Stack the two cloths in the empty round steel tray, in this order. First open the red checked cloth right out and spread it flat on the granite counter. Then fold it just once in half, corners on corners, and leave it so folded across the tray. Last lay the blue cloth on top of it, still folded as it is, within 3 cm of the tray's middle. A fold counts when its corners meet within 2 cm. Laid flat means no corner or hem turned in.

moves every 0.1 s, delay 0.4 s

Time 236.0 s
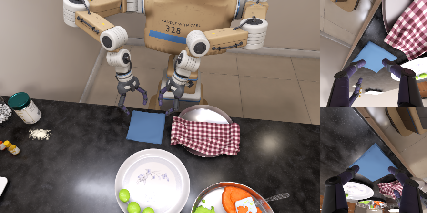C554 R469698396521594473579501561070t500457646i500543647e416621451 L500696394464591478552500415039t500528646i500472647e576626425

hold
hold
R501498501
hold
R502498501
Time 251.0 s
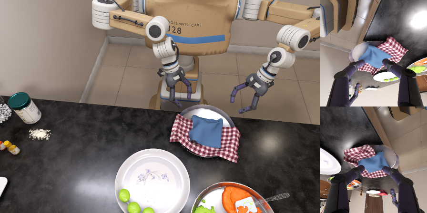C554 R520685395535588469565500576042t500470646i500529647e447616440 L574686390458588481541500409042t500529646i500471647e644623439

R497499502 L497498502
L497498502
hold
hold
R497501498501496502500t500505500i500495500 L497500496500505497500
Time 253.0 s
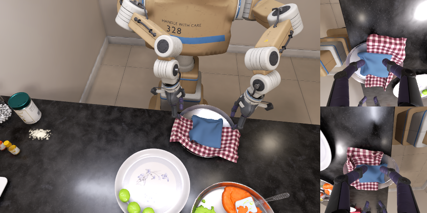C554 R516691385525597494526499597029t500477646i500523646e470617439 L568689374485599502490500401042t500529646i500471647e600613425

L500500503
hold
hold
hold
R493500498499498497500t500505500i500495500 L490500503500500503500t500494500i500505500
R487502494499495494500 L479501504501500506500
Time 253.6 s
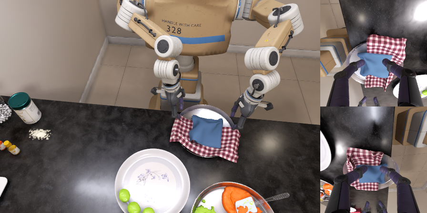C554 R516691385525597494526500597029t500477646i500523646e470617439 L568690374485599501490500401042t500529646i500471647e601613425

R481505489499493491500t500505500i500495500 L469502505501500508500t500494500i500505500
R477505486498491488500t500505500i500495500 L462503506501500510500t500494500i500505500
R475506486498490487500t500505500i500495500 L460504507501500512500t500494500i500505500
R476506486498491487500t500505500i500495500 L460503507501500512500t500494500i500505500
R480507487498492489500t500505500i500495500 L461503507501500510500t500494500i500505500
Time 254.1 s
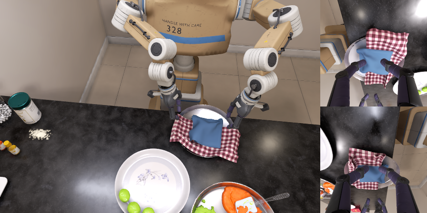C554 R513692383530595495521499598021t500481646i500519647e466618438 L562691375479598502490500401033t500524646i500475647e600614425

R484508488498493490500t500505500i500495500 L461503506501500509500t500494500i500505500
R490509491498496493500t500505500i500495500 L464504506501500506500t500494500i500505500
R496510494498499496500t500505500i500495500 L468504505t500494500i500505500
R501512496499501497500t500504500i500495500 L470504505t500494500i500505500
R504513497500502498500t500502499i500496498 L473503505499500501500t500494500i500505500
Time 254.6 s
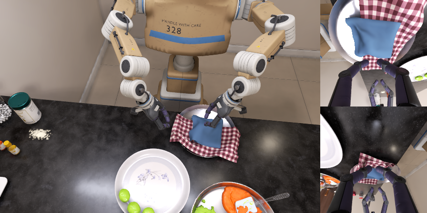C554 R502696374550586499504499600006t500489646i500512647e456626436 L541693377462592504490500401016t500515646i500482647e598620423

R507515497500502499500t500511495i500483492 L475504505i500505500
R509516498499502499500t500506497i500491496 L476506505t500498500i500505500
R509512500499502498500t500504499i500495498 L481507504i500506500
R508507501499502498500t500503499 L486506504t500497498i500505498
R507504502i500495498 L491507504t500495497i500508496
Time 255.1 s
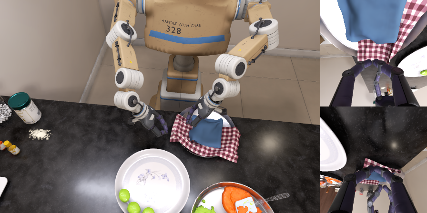C554 R501703370556583499503499600000t500494646i500507647e459636434 L524696378458591505490500401000t500505646i500489647e586625423

R507502502t500503498i500495498 L494508503t500496498i500505497
R507502503500501500500 L496508502i500506498
R506504504500502499500 L498508503i500506498
R503505504t500512494i500482491 L500508503
R502506504t500522488i500469481 L501507503i500505498
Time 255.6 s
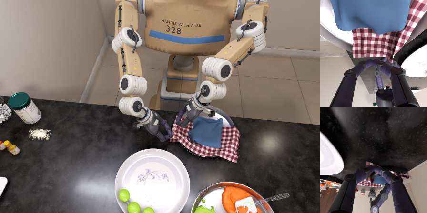C554 R505708368558581497505500600000t500494646i500507647e463643434 L515700379458591504490500401000t500505646i500492647e576628424

R501505504t500526485i500464475 L501505502t500497498
R501504504500501500500 L502504502
R501501504t500524485 Lt500491497i500511495
R501501504t500521487i500467478 Lt500481491i500525486
Rt500523485i500464475 Lt500473484i500536475
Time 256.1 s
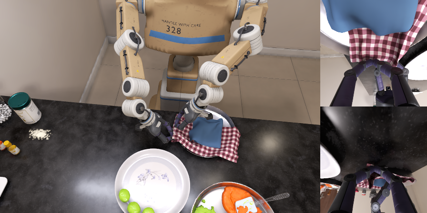C554 R508712368559581496507500600000t500496645i500506646e465645434 L514705379458591504490500401000t500505646i500492647e575632424

Lt500474483i500537474
hold
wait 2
L502499502
hold
hold
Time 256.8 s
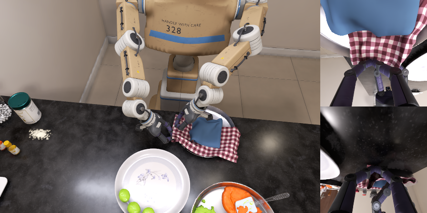C554 R508712368559581496508500600000t500497645i500506646e466647435 L514706379458591504490500401000t500502645i500492647e575632424

hold
L502499502
R501502504 L502500502
hold
L502499503
L502499505
L502499507
L502499509
L502499510
L502499510
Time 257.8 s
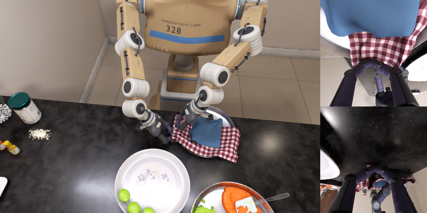C554 R508712368559581496508500600000t500497645i500506646e466647435 L514706379458591504490500401000t500502645i500492647e575633424

L502499510i500537475
L502499510
L502499509
L501499506
hold
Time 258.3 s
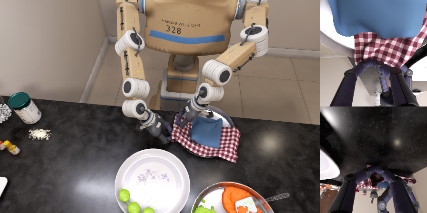C554 R508712368559581496508500600000t500497645i500506646e466647435 L515706382458591504490500401000t500502645i500492647e581632423

hold
R500500504
R498498504
R490496506
R482494507
R479490508t500521487i500467478 L500495502
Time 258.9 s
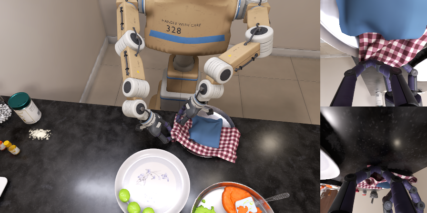C554 R508712368559581496508500600000t500497645i500506646e466647435 L515706385458591504490500401000t500502645i500492647e584631422

R482486509t500518490i500472483 L502489502
R488479510500500502500t500520488i500468480 L507480501
R495474510500500504500t500522486i500465477 L514474500
R503476510501501510500t500524485i500464475 L526474497
R507482509502501515500 L537479495
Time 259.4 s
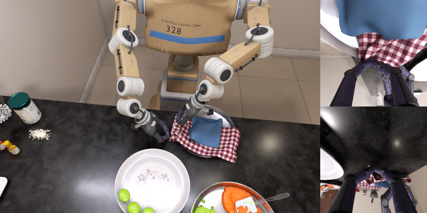C554 R502711369559581495508500600000t500496645i500506646e459642434 L515705385458591504490500401000t500502645i500492647e584631422

R509486508502501514500 L544484493
R508488507502501511500t500518489i500471482 L547488492501500499500t500477485
R506490506501501507500t500511493i500480489 L550492491500500495500t500478485i500536475
R505490506t500504497i500490495 L552494490499500491500t500484489i500529482
R503492506t500499499i500498498 L552496490499500486500t500490493i500520489
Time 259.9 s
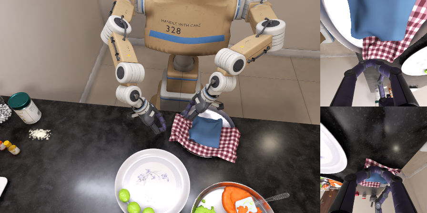C554 R499700372548588495509500600000t500496645i500506646e457630435 L525694383458591504490499401000t500502645i500492647e593624422

R503493505i500498499 L552496490498500483500t500497497i500510495
R503495504i500498499 L543497492498500485500t500501499i500502499
R502495504 L534497494498500487500t500501499i500501499
L519498498499500492500
hold
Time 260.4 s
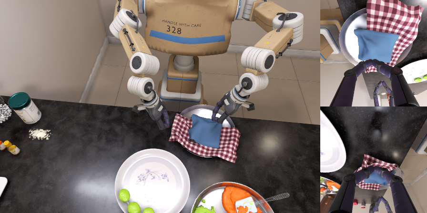C554 R503695374538593496510500599000t500494645i500506646e464625436 L553690378468595503490500400000t500503645i500493646e603618424

R499499503
R500499503 L500499502
Lt500502501i500500501
hold
L499499503t500501501i500501501
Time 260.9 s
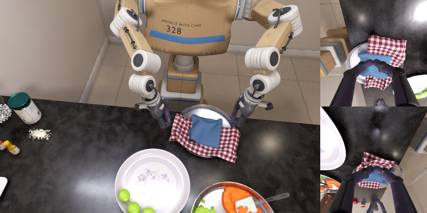C554 R504694374538593496510500599000t500493645i500507646e465624436 L568690374485599502490500400000t500506645i500492646e600614425

L498499503t500494496i500511494
R499499504 L497500504t500484490i500525484
Ri500497499 Lt500478486i500532477
Lt500485492i500523486
Lt500493496i500513493
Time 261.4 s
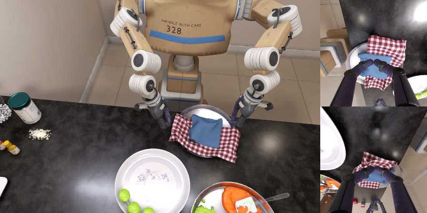C554 R504694374538592496510500599000t500493645i500507646e465624436 L568690374485599502490500400000t500508646i500492647e600614425

Lt500499499i500504498
L500502502t500503501i500498501
R500499503500502500500t500497500i500502500 L500512502t500503500
R500499502500504500500t500491501i500509501 L500523502
R500500502500505500500t500488501i500512501 L500532502t500494497i500509495
R501500502500505500500 L500535502t500483492i500523486
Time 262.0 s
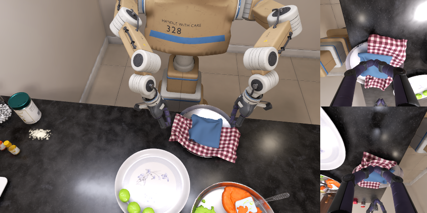C554 R504694374538592496510500599000t500493645i500507646e464624436 L567690375485599502490500400000t500507644i500495645e600614425

R501500502500504500500t500496500i500505500 L501530502t500478488i500530479
R501501501500504499500i500501500 L504520502t500486493i500521487
R501503501499505494500t500501500 L510510501t500493496i500512493
R502505501497505489500 L515503501t500497499i500507497
R503505501496505487500 L518500501t500487493i500520488
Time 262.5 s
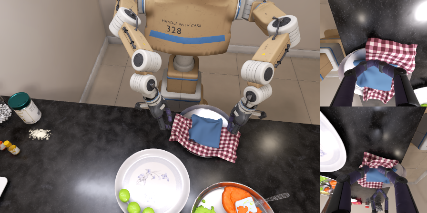C554 R504694374537593493518500598020t500481646i500518647e464624436 L568705374486599502490501400000t500506643i500495644e602622422

R505505500496505488500t500501500i500499499 L520499501500500499500t500479488i500531479
R508505500496505489500 L523498501t500479488
R510506500497505489500i500499500 L522498501t500479488i500531479
R513507499497505489500 L522499501i500532479
R513506499497504491500 L517499502
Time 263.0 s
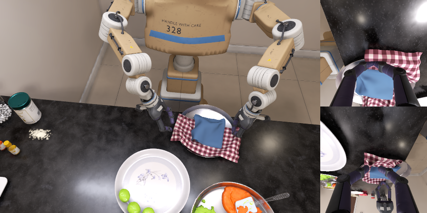C554 R506697373550586486526500597019t500482646i500518647e452627436 L574710374486599502490500400000t500506643i500495644e607625422

R510504500 L508498502t500479488
R507502501 L499498503
R503500501499500499500 Li500533478
hold
L499498502
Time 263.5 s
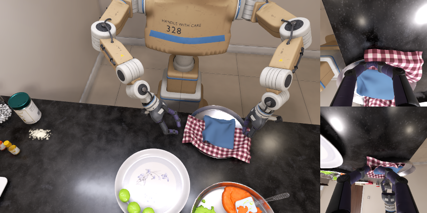C554 R513700371562575478534500594018t500483646i500517647e442637436 L585709374486599502490500401000t500505643i500495645e614625423

hold
R500499502
hold
R500499501 L500498501
hold
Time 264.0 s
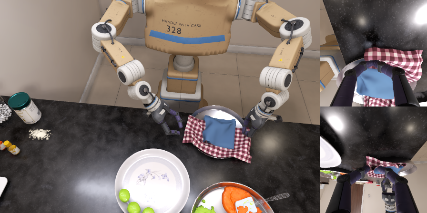C554 R514701371563574477534500594018t500483646i500517647e442638436 L584709374486599502490500401000t500505643i500495645e613625423

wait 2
R502502498500497500500t500491500i500508500
R505506493500494500500t500480500i500520500
R508511490501492500500t500470500i500531500
R509511488500491500500t500466500i500537500
R511505492499494500500t500464500i500539499
